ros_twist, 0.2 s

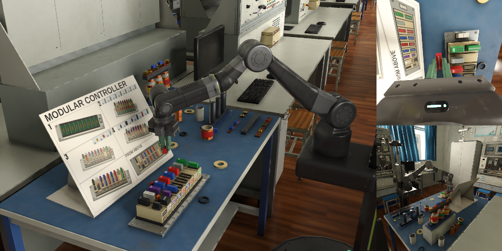R 633 364 144, 1 -14 -99, -100 -4 0, 13. Base. Camera -96 1613 886, 41 -81 -41, -89 -45 -1

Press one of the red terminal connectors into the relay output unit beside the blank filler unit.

twist: {linear: {x: -0.135, y: 0.056, z: 0.013}, angular: {x: 0.01, y: 0.02, z: 1.76}}
gripper: {position: 0.000}
cmd_vel: {linear: {x: 0.000, y: 0.000}, angular: {z: 0.00}}
